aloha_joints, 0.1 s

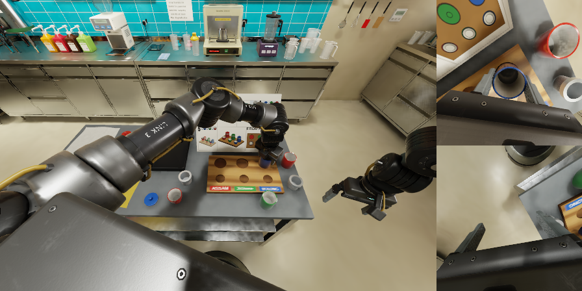R joints 98 47 -108 118 -76 -1 160, 451 -314 131, 0 0 -100, 0 100 0, 110. L joints 89 -9 -117 60 -56 2 137, 614 -43 60, 21 -11 -97, -45 -89 1, 58. Torso joints 840. Base. Head 20 49. Camera 124 26 653, 62 23 -75, 34 -94 0
[1.550, -0.155, -2.039, 1.055, -0.979, 0.037, 2.385, 0.52, 1.704, 0.819, -1.893, 2.064, -1.330, -0.025, 2.798, 1.00, 0.840, 0.000, 0.000, 0.000, 0.349, 0.851]

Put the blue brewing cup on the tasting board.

[1.540, -0.161, -2.044, 1.036, -0.973, 0.038, 2.376, 0.49, 1.703, 0.818, -1.893, 2.058, -1.330, -0.024, 2.794, 1.00, 0.840, 0.000, 0.000, 0.000, 0.349, 0.851]
